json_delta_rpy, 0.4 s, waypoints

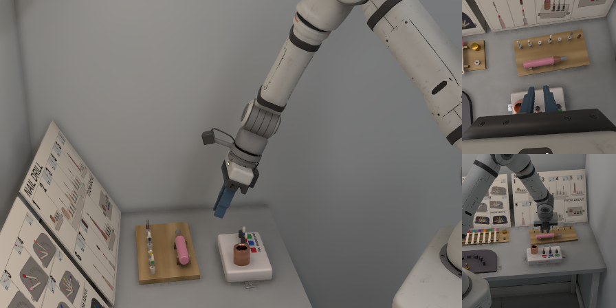R 623 -40 130, 31 23 -92, 61 -79 0, 17. Camera -39 972 724, 49 -79 -36, -85 -53 0

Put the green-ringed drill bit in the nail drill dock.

{"arm": {"position": {"x": 54.2, "y": 99.0, "z": -13.4}, "rotation": {"roll": 1.1, "pitch": -1.3, "yaw": -9.2}}}
